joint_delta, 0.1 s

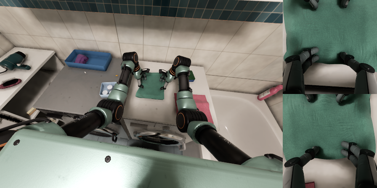R joints 38 -11 65 9 -97 9, 614 -69 873, 6 32 -95, 100 -2 6, 57, tips 0 -38 145, 12 36 146, -12 36 146. L joints 37 -11 66 10 -98 7, 609 70 873, 5 -32 -94, -100 2 -6, 56, tips 0 37 145, 12 -36 146, -12 -36 146. Torso joints 735. Base. Head 9 57. Camera 120 10 1483, 53 8 -84, 15 -99 0

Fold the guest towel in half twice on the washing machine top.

R499503492508508498477t500512500i500488500m500488500 L499500495500505499477t500488501i500512501m500512501 B500500500 E499500
